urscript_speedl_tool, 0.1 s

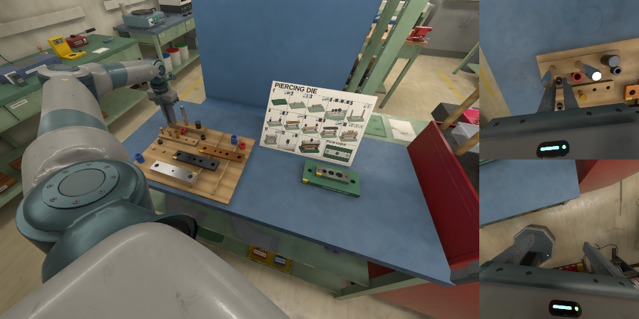R 468 410 17, 0 100 0, 74 0 -67, 128. L -344 568 757, 0 100 0, 94 0 -35, 17. Base. Head 42 48. Camera 643, 0 75 66, 100 0 0

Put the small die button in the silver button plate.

speedl(in_tool([0.000, 0.000, 0.000, 0.00, 0.00, 0.00]), a=5) # right
rq_move(0) # right
speedl(in_tool([-0.068, 0.191, -0.053, 0.00, 0.01, 0.44]), a=5) # left
rq_move(255) # left
set_base([0.000, 0.000, 0.00])
set_head([0.00, 0.00])
